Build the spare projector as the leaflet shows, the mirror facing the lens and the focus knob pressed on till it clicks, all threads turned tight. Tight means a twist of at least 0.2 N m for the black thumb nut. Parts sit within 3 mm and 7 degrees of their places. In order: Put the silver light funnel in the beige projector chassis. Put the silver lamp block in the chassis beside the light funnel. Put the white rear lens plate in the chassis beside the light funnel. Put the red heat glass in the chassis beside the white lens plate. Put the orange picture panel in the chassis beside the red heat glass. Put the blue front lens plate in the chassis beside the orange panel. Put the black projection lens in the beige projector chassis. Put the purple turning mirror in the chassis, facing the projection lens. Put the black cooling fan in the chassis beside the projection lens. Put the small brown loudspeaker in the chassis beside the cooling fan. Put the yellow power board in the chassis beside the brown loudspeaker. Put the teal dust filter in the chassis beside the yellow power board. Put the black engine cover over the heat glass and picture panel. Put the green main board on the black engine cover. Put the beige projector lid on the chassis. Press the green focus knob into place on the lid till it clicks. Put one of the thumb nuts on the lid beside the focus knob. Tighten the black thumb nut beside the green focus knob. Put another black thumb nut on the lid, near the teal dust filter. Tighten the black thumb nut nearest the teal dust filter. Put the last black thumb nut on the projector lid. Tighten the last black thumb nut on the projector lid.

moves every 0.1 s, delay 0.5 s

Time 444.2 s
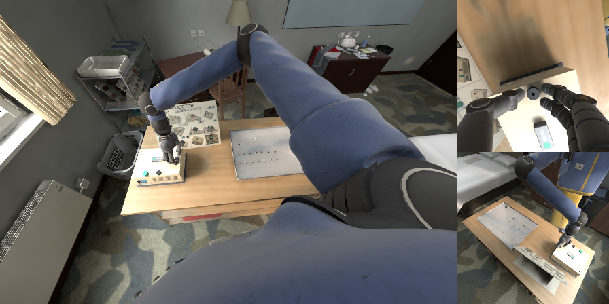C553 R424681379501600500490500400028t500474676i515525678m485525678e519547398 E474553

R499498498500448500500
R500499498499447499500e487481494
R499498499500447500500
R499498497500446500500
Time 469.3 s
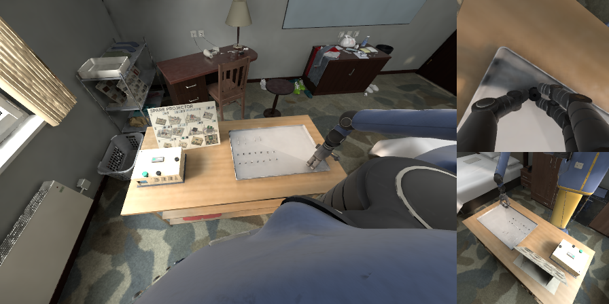C553 R634706382500600500418500442011t500483676i515517677m485516678e679556306 E474553

R445491502500479500500t500521490i500482493m500482492
R437493502499475500500
R433492502499473500500
R432491501500472500500i500483493
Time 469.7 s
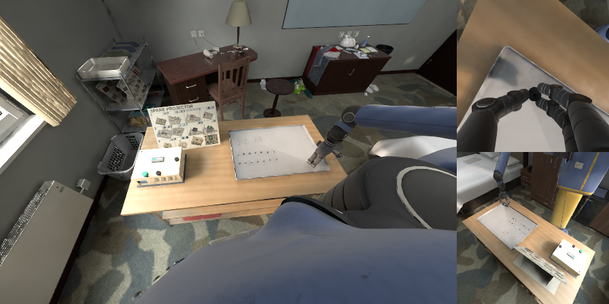C553 R630697382500600500422500437011t500483676i515517678m485516678e680555304 E474553

R432491501500472500500
R433491501500472500500
R433492501500473500500e467499553
R432491501500473500500e463495554
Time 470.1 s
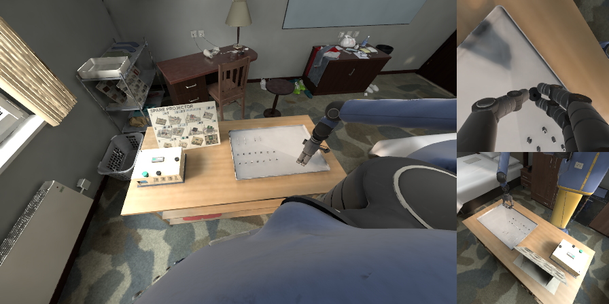C553 R609695383500600500444500417011t500483675i515517677m485516677e676555315 E474553

R432490502500473500500
R433492501499473500500
R433492501499472501500
R432491501500472501500e448496547
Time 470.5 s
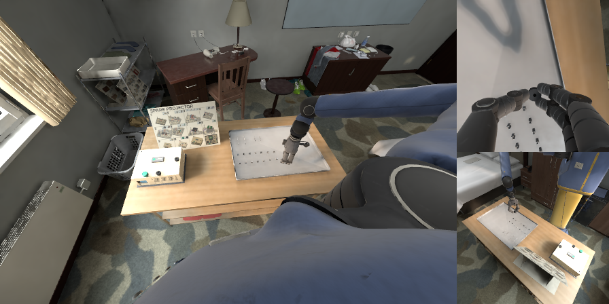C553 R581692384500600500481500402011t500483675i515517677m485516677e666556335 E474553

R432491501500473501500
R432491501500473500500
R433492501500473500500
R433491502500472501500e440495535
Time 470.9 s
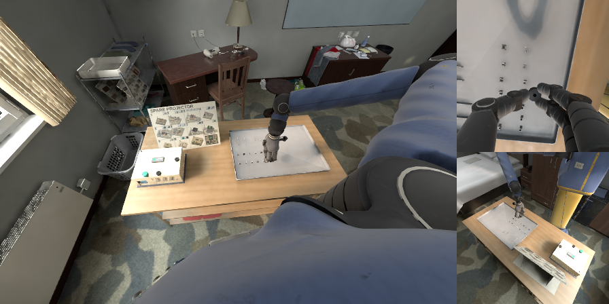C553 R550689386500600500525500403011t500483675i515517677m485516677e643555363 E474553

R433491502500472501500
R433490501500473500500
R432490501500473500500
R433492501501473501500e434496520
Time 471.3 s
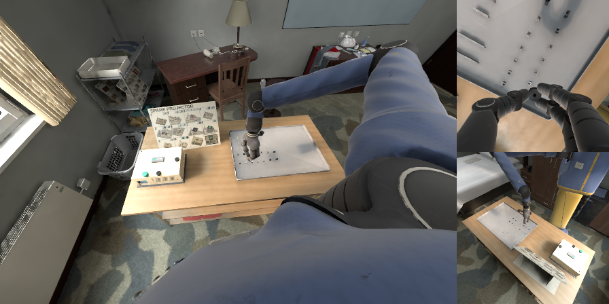C553 R522686387501600500561500421011t500483675i515517677m485516677e618553382 E474553

R433492501501473501500e436494516
R433491501500473501500e436493513
R433492501500473501500
R432490502501472501500
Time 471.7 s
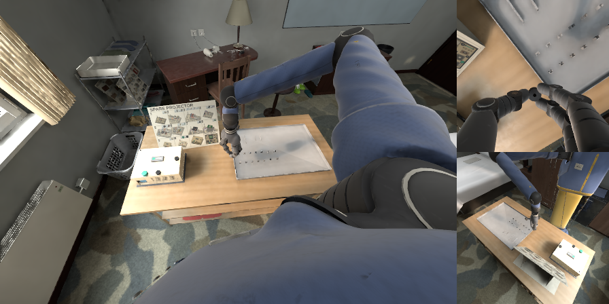C553 R495681388501600499587499451011t500483675i515517677m485516677e591549395 E474553

R433493500501472500500
R433491501500473500500e435492499
R433491501500473501500
R433491501501473501500
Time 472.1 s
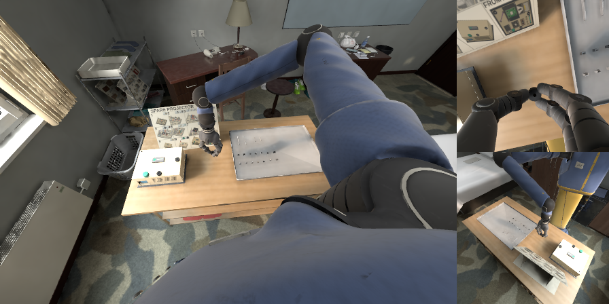C553 R467682389500600499599500488011t500483675i515517677m485516677e563550400 E474553

R433489501501473501500
R433492501501473501500
R433492502500472501500
R433491501500472500500e434491479
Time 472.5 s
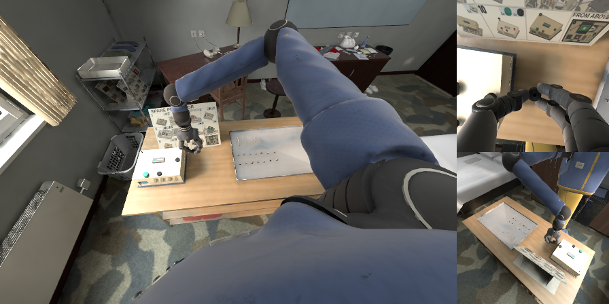C553 R439677390500600499596500528011t500483675i515517677m485516677e536544401 E474553

R433491501501473500500
R433492501501473501500
R438492501501474501500
R444492501501477501500
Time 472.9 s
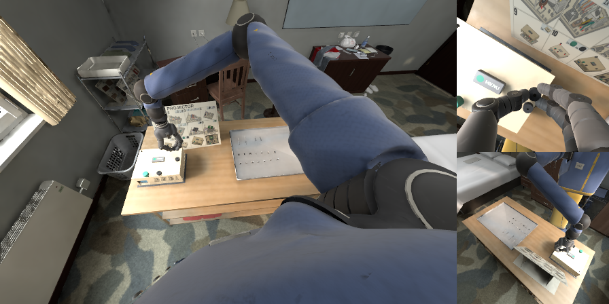C553 R415674392500600499581500559011t500483675i515517677m485516677e516542397 E474553

R454496500501481501500
R465503500501486501500
R479508500501491501500
R491509500
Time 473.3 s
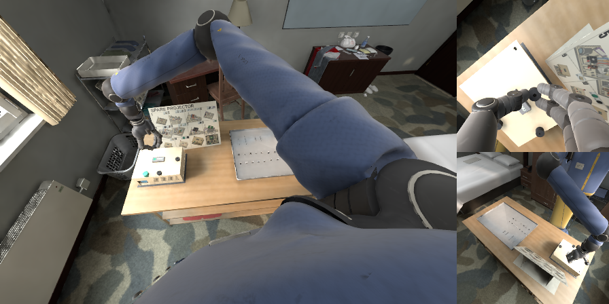C553 R388671393501600499552501586011t500483675i515517677m485516677e489539388 E474553

R498506500
hold
R501500498
hold
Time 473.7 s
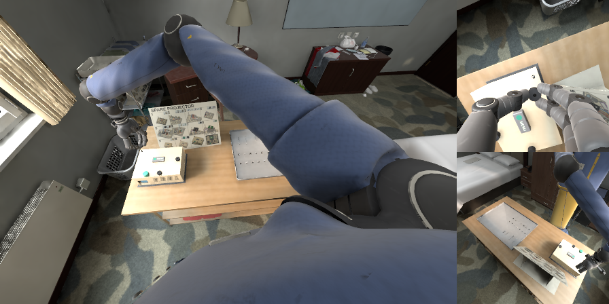C553 R370672394500600499527501596011t500483675i515517677m485516677e468540375 E474553

hold
hold
hold
hold
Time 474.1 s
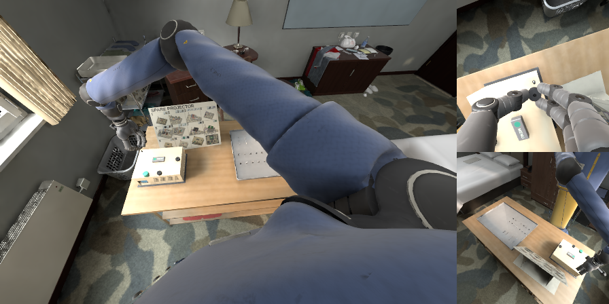C553 R369674394500600500527500596011t500483675i515517677m485516677e467541375 E474553

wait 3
R501499498
hold
hold
Rt500520491i500482492
R499499499
R496503500
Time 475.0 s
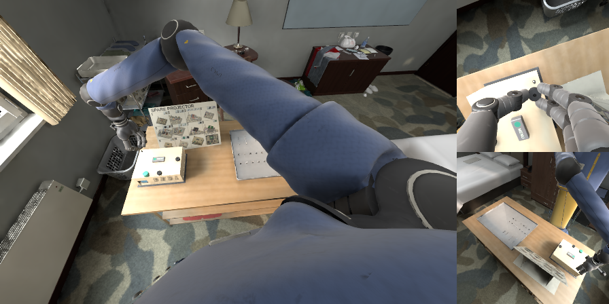C553 R369674394500600500527500596011t500483675i515517677m485516677e468541375 E474553

R493508501
R492511500500499499500
R494510499
R497508499
R499506500
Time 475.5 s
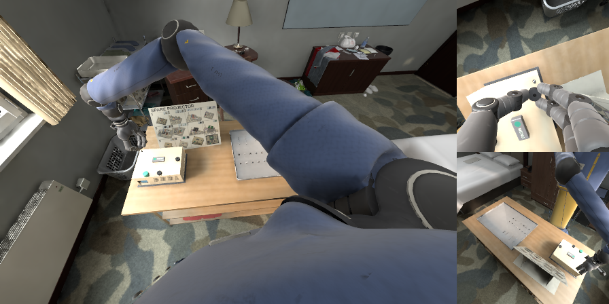C553 R369674394500600500527500596011t500483676i515517677m485516677e468541375 E474553

R501506499
R501505499
hold
hold
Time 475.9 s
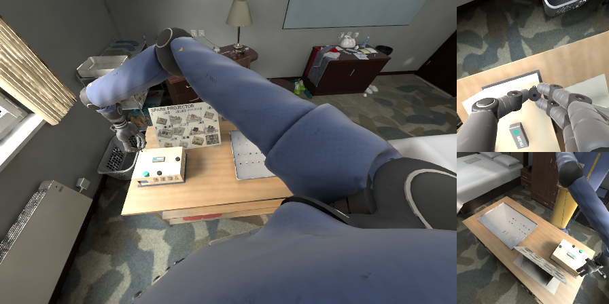C553 R366678394501600499526500597011t500483676i515517677m485516677e464545372 E474553

hold
R499500499501524500500
R499502499501547500500
R500503500500557500500
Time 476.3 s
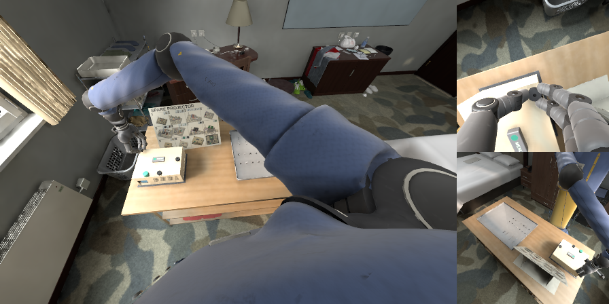C553 R366681395501600500526500597011t500483676i515517677m485516677e463547372 E474553

R500501500500556500500
R499499500500555500500
R500499500501555500500
R500499500501556500500
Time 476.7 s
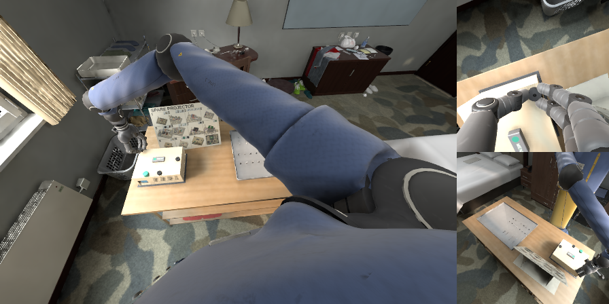C553 R366682395500600500547499589011t500483676i515517677m485516677e464551373 E474553

R500499500501556500500
R501499500500554500500
R501499500500553500500
R501499500500553500500
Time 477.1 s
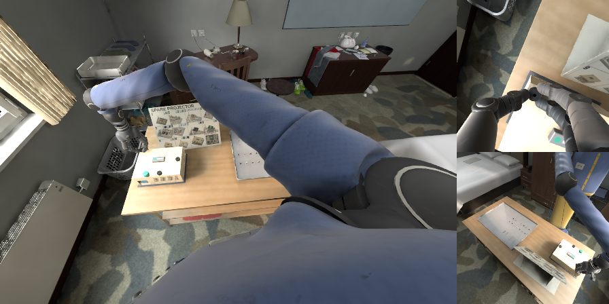C553 R366682395500600499593500537011t500483676i515517677m485516677e466558374 E474553

R501499500501553499500
R502499499501553499500
R502499499500553500500
R502499499500553500500
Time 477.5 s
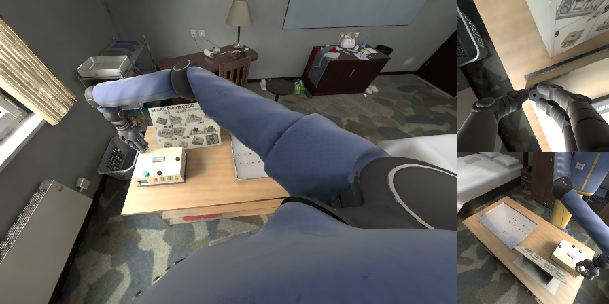C553 R366682396500600500591500459011t500483676i515517677m485516677e468566375 E474553

R502500499500553500500
R502499498501552500500
R502499498501551500500e497507497
R501499498500549500500
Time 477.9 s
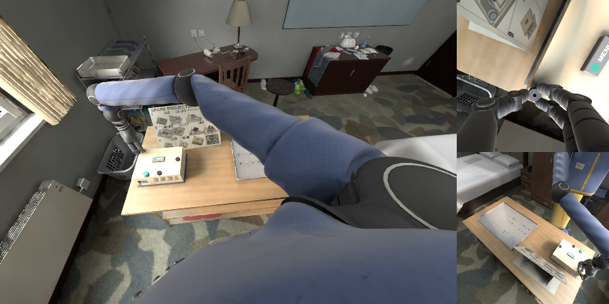C553 R366682396500600500538500407011t500483676i515517677m485516677e469573374 E474553

R501499498500548500500e495500497
R501499497500548500500
R501498497500549500500e496499498
R501498497500549500500
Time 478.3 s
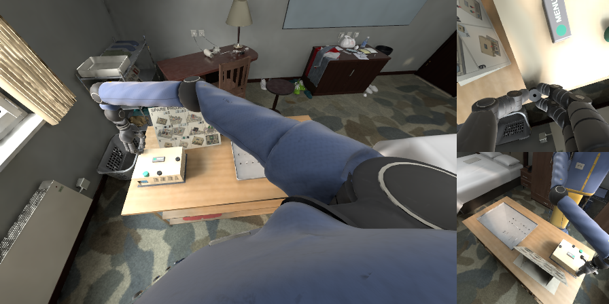C553 R367682396500600500463500407011t500483676i515516677m485516677e471578374 E474553

R501498497500548499500e494498496
R500498497500548500500e493498497
R500498497500548500500e494499497
R500498497500549500500e495499497
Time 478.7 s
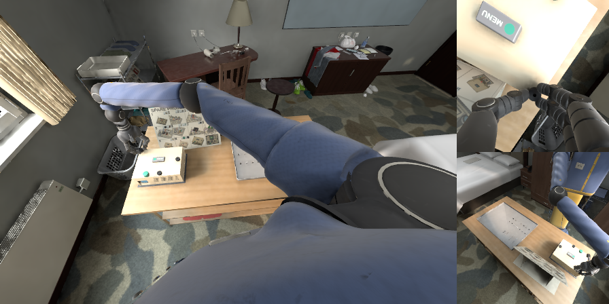C553 R367683396500600500412500453011t500483676i515516677m485516677e471580374 E474553

R500498498500550500500
R500498498501547500500e496501497
R500498498500530500500
R500498498500512500500
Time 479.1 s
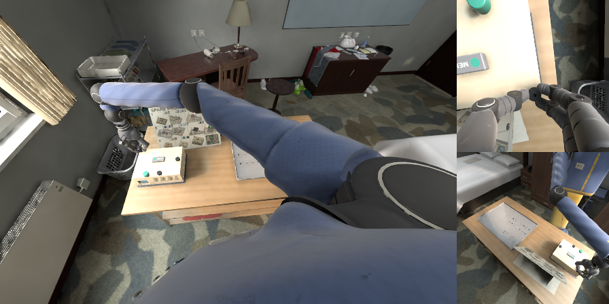C553 R367683395500600500402500521011t500482676i515516677m485516677e471579374 E474553

hold
hold
Rt500516493i500487495m500487495
Rt500505498i500495498m500495498
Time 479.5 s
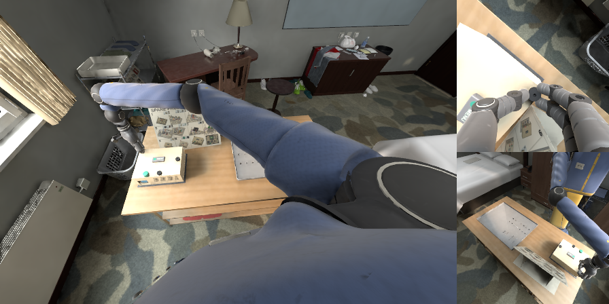C553 R367683395500600500444500583011t500482676i515516677m485516677e471580374 E474553

Rt500499500i500501500m500501500
Rt500498500i500502500m500502500
Rt500497500i500503500m500503500
Rt500496500i500504500m500504500
Rt500495500i500506500m500506500
Ri500506500m500506500
Ri500503500m500504500
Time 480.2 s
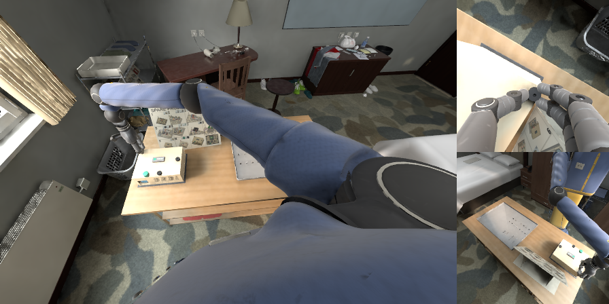C553 R367683395500600500448500585014t500481676i515518677m485517678e471580374 E474553

hold
R500498499500498500500t500499501i500500501
R500496499500488500500e494490499
R500495499500476500500e493485500
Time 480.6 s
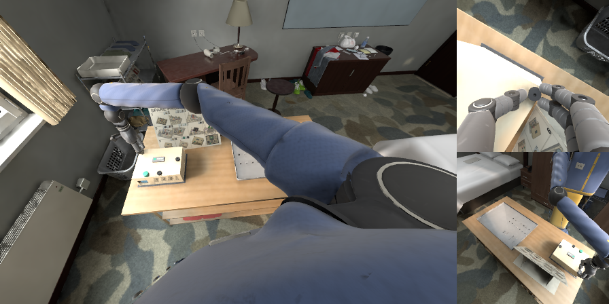C553 R367683395500600500448500585022t500477676i515522677m485521678e471580374 E474553

R499495500500463500500
R500497500500454500500
R500498500500450500500
R501498499500449500500
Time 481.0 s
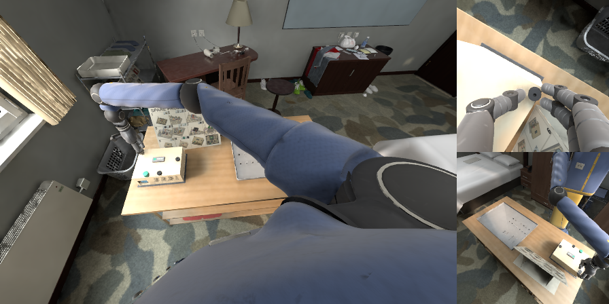C553 R367682395500600500445500584028t500474676i515525678m485525678e471578374 E474553

R500499499500448500500
R500498500500447500500e493485497
R499499500500447500500
R500498500500447500500
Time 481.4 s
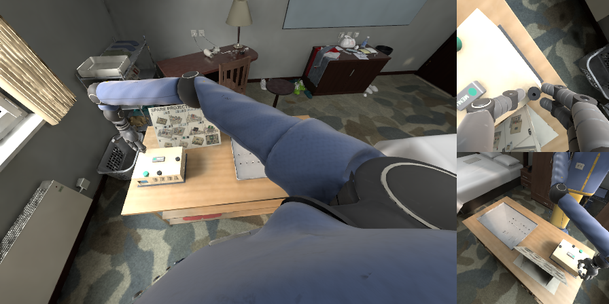C553 R367681395500600500413500550028t500474677i515525678m485525678e470573375 E474553

R500498500500446500500
R500498499500446500500e490483496
R499499499500446500500
R499499499500446500500
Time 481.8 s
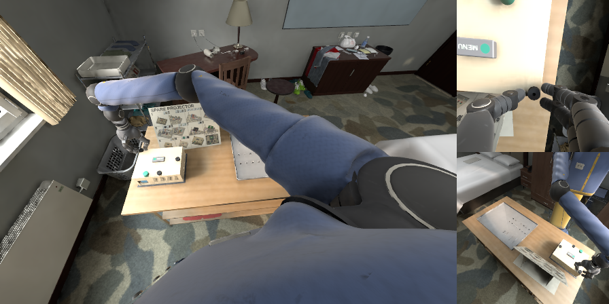C553 R367681396500600500403500478028t500474677i515525678m485525678e469568375 E474553

R499498499500445500500
R499498498500444500500
R499498499500444500500e488480491
R499499499500443500500
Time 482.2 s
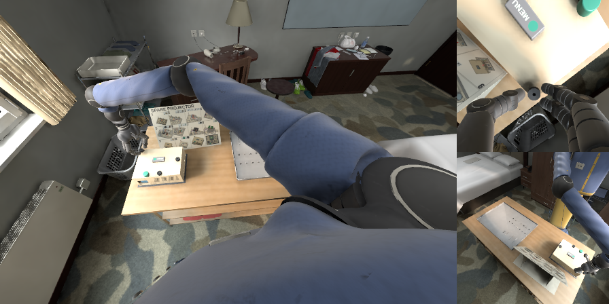C553 R367682396500600500446500416028t500474677i515525678m485525678e467561375 E474553

R499498498500442500500
R499498497500441500500
R500498498500441500500
R500498497499441500500
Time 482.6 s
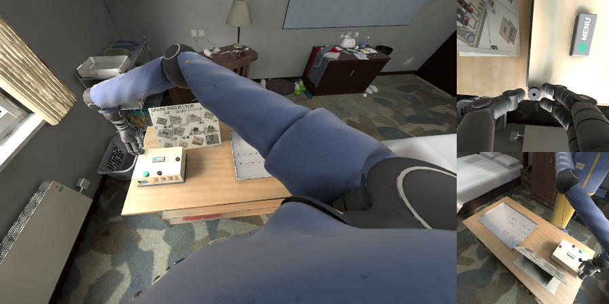C553 R366681396500600500523500403028t500474677i515525678m485525678e465553373 E474553

R500498498499441500500e487480486
R500499498500441501500
R501499498500441501500
R501498498500444500500
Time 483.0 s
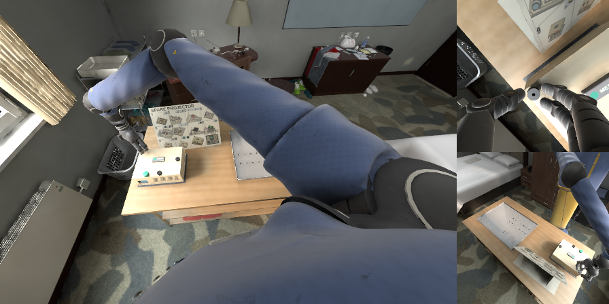C553 R366681396501600500592499461028t500474677i515525678m485525678e459541369 E474553

R501498498500448500500e493495492
R501498498500450500500e498503499
R502500499499451500500e500506501
R501499499499452500500e499506500
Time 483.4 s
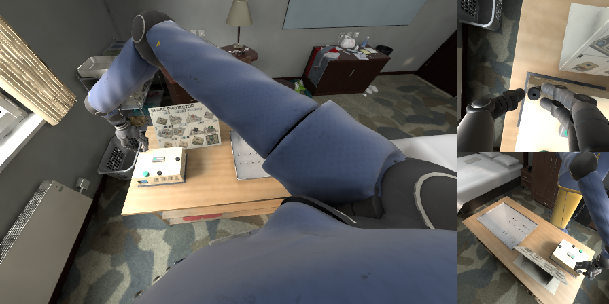C553 R366682395501600500594499534028t500474677i515525678m485525678e456533364 E474553

R501502499500467500500e500510502
R500505498500486500500
R501506498
hold
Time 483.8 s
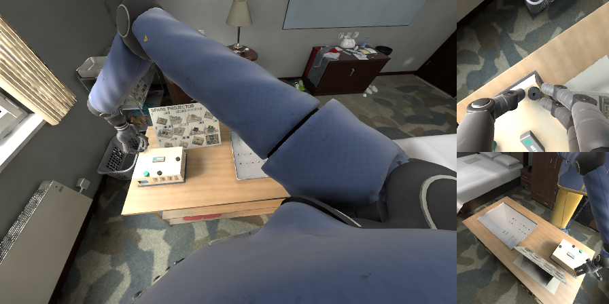C553 R366682395501600500535500594028t500474677i515525678m485525678e453528361 E474553

Rt500499500
hold
Rt500503500i500497500m500498501
R500499499t500505500i500494500m500490500e501508502
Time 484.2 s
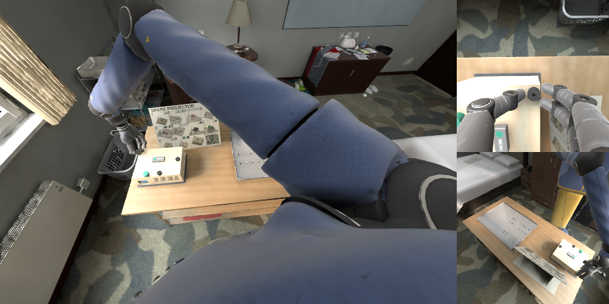C553 R366683395500600500497500600028t500474677i515525678m485525678e453530361 E474553

R500498499501502500500e503511505
R499497499501519500500t500505500i500494500m500494500e510526514
R499498499501540500500t500505500i500494500m500500499
R501499499500554500500t500505500e514535517
R500498499500557500500t500506497i500495498m500492497
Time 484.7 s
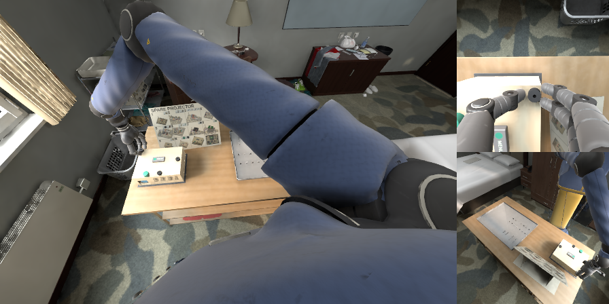C553 R366683395500600499497501600026t500475677i515524678m485524678e453530362 E474553

R500499499500558500500t500514493i500490495m500484495
R500499499501557499500t500520490i500485493m500481494
R500498499500557500500i500485493m500484494
R500498499500557500500t500521490i500485493m500484494
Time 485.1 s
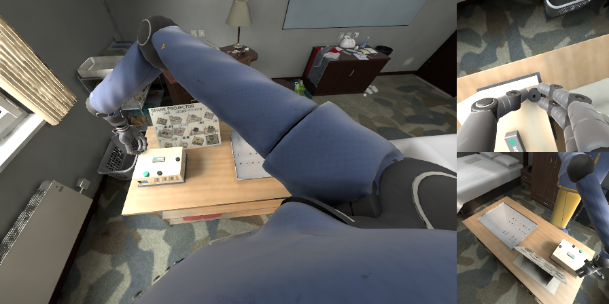C553 R366683395500600500533500594015t500480677i515517679m485519678e458537367 E474553

R501498499500553500500
R501498499501548500500e499515500
R501498499501546500500
R501498499500548500500
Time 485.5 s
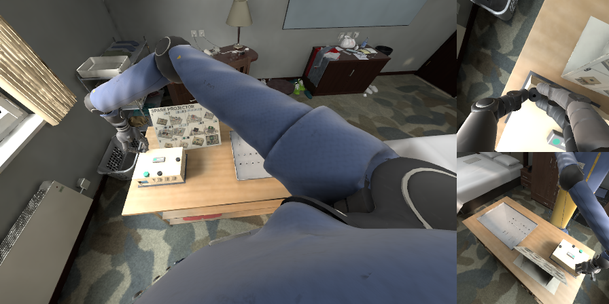C553 R366684395500600500595500530011t500482676i515516678m485516677e463551372 E474553

R501498499500552500500
R501498499500554499500
R501497498500554499500
R501498498500554500500
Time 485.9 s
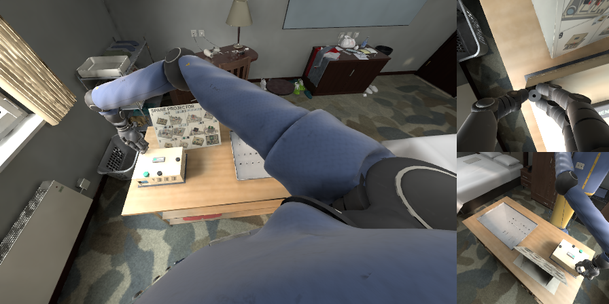C553 R366683395500600500594500467011t500482676i515515677m485516677e465556373 E474553

R502498498501554500500
R502497498501553500500
R501498498500552500500
R501497497500552500500e497513496
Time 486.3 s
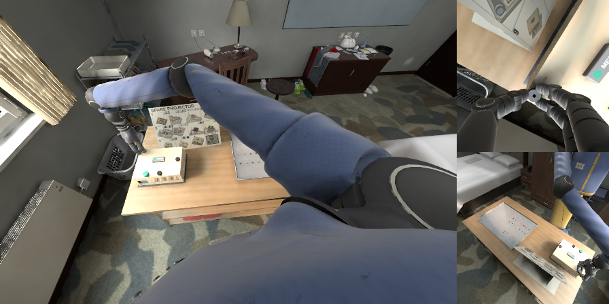C553 R366683396500600500537499407011t500482676i515515677m485516677e467565374 E474553

R501497497500552499500
R501498497500552499500
R500497497500552500500
R500497497501551500500
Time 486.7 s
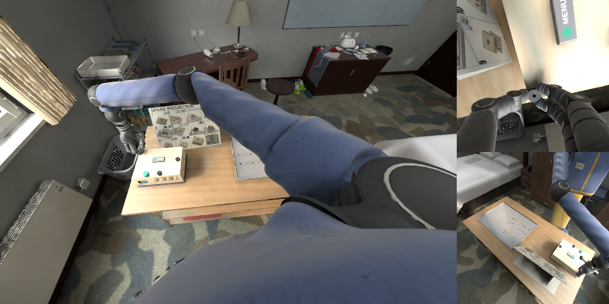C553 R367683396500600500462500407011t500482676i515515677m485516677e470572375 E474553

R500498497501550500500
R500497497500550500500e494504496
R500497497500550500500e494499497
R500497497500549500500e494499497
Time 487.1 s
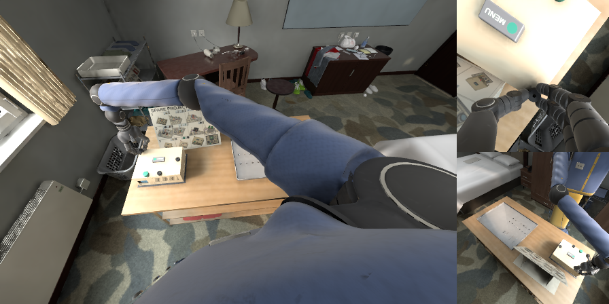C553 R367683396500600500414500450011t500482676i515515677m485516677e470576374 E474553

R500497498500549500500e494498497
R499497498500550500500t500521490i500485494m500483493
R499497498500541500500e494500496
R500497498500522500500
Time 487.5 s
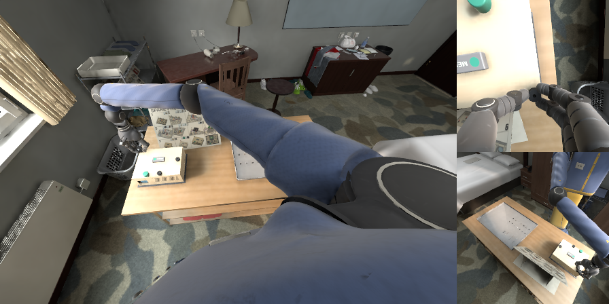C553 R367683395500600500402500520011t500482676i515516677m485516678e471580374 E474553

hold
hold
Rt500517493i500488496m500486495
Rt500507497i500495498m500495498
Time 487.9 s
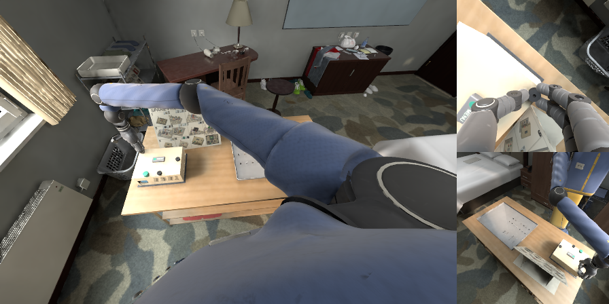C553 R367683395500600500438500579011t500482676i515516677m485516678e471580374 E474553

Rt500499500i500501500m500501500
Rt500498500i500502500m500502500
R500498499t500497500i500503500m500503500
Rt500496500i500504500m500504500
Rt500494500i500506500m500506500
Rt500496500
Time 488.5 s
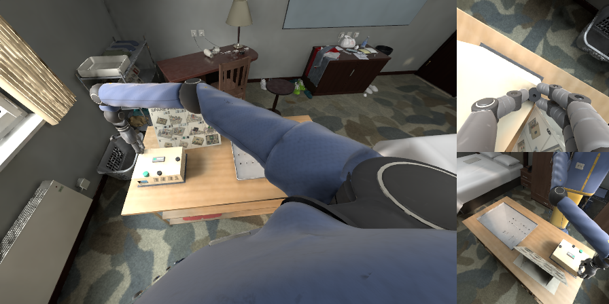C553 R367683395500600500447500585012t500481676i515516678m485517678e471579374 E474553

hold
hold
R500498498500499500500
R500497498500490500500e497491499
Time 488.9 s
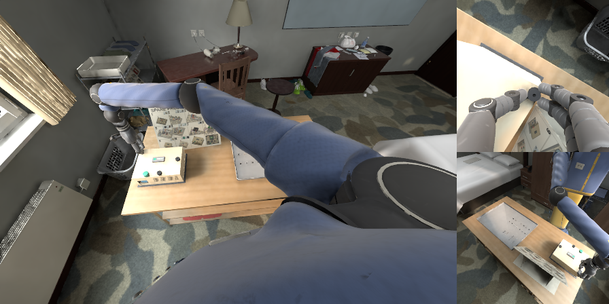C553 R366683395500600500447500585020t500478676i515520678m485520678e470579374 E474553

R501495499500478500500
R501494500500464500500
R501497500500454500500
R500498500500450500500
R500499500500449500500
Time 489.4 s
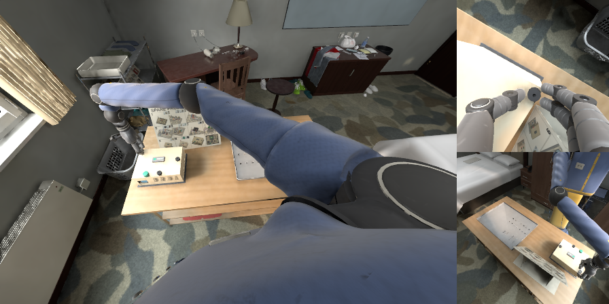C553 R366683395500600500447500585027t500474676i515524678m485524678e470579374 E474553

R500499499500449500500e492486498
R500499499500448500500
R499497500500447500500
R500499499500446500500
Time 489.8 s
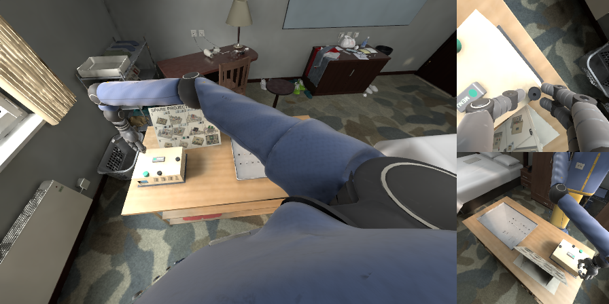C553 R367682395500600500414500552027t500474676i515524678m485524678e470574375 E474553

R500498499500446500500
R500499499500447500500e490483496
R499498500500447500500
R499497500500446500500
